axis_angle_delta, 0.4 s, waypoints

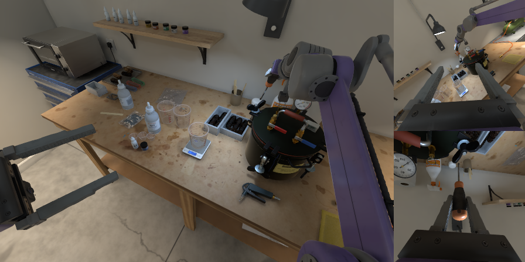R 502 -465 389, 73 -36 -58, 52 84 14, 33. L 241 78 471, 36 -93 -10, -87 -29 -40, 80. Camera 34 -24 695, 66 -21 -72, -30 -95 0

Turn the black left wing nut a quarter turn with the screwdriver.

right position: -1.5 -0.2 -1.0; rotation: 0.46 0.89 -0.01 0.1; gripper: 0.0
left position: 0.0 0.0 0.0
